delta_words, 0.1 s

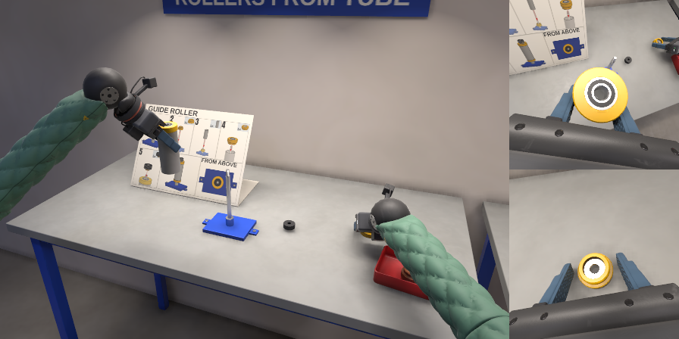R 324 614 924, 6 65 76, 100 0 -9, 68. L -218 346 904, 49 77 42, 65 0 -76, 49. Base. Camera 633, 0 42 91, 100 1 0

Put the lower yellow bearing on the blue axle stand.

R right 0 close 40 L up 1 tipaway 0 close 10 B500500500
